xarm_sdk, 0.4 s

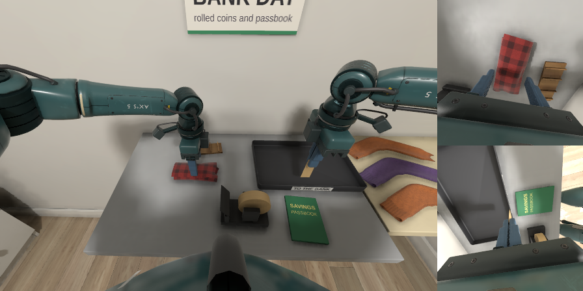R 432 -223 917, 0 -1 -100, -100 0 0, 1. L 488 89 834, -1 -1 -100, 100 -1 -1, 66. Base. Camera 112 3 1268, 72 3 -69, 4 -100 0
right.set_servo_cartesian([432.3, -223.3, 917.0, 179.8, -0.3, -90.1])
right.set_gripper_position(11)
left.set_servo_cartesian([488.2, 88.6, 833.6, -179.3, 0.8, 89.4])
left.set_gripper_position(507)
base.move(0.0, 0.0, 0.0)

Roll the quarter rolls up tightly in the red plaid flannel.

right.set_servo_cartesian([432.4, -223.3, 916.9, 179.8, -0.3, -90.0])
right.set_gripper_position(0)
left.set_servo_cartesian([494.2, 88.3, 833.9, -179.2, 0.7, 89.3])
base.move(0.0, -0.2, 0.0)
